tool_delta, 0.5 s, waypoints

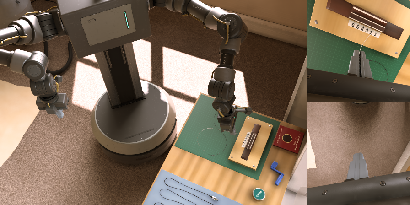R -502 1280 798, 0 100 0, 100 0 -4, 0. L 195 1489 796, 22 96 -14, -32 -6 -95, 1. Camera 2315, -8 84 54, 100 10 0

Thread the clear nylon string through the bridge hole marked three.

R500501500500500500501 L500499501501509502504
